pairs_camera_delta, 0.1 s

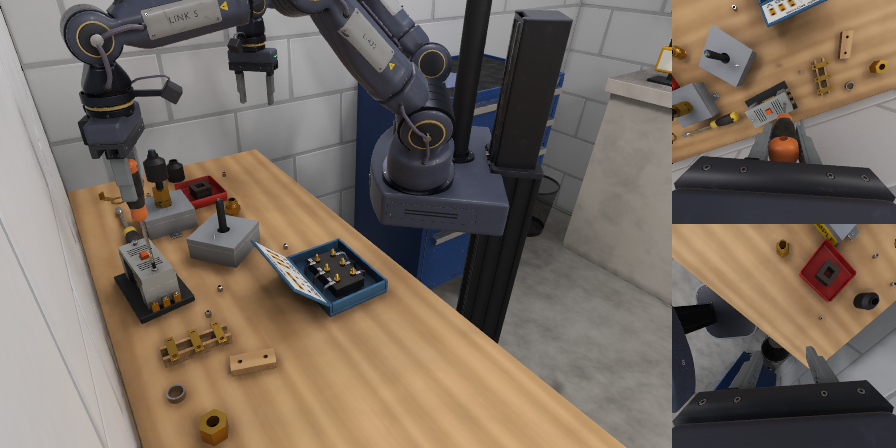R -201 -318 1159, 0 84 54, -98 -10 16, 62. L -318 -57 713, 0 85 53, 12 53 -84, 32. Base. Camera 1425, 0 -85 -53

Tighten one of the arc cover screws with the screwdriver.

R: position x=+0 y=+0 z=+0 rotation rx=+0.0 ry=-0.1 rz=-0.1 | L: position x=+2 y=+4 z=+3 rotation rx=+0.5 ry=+24.1 rz=+15.2 grip=-32 | base forward=+0 left=+0 turn_left=+0.0
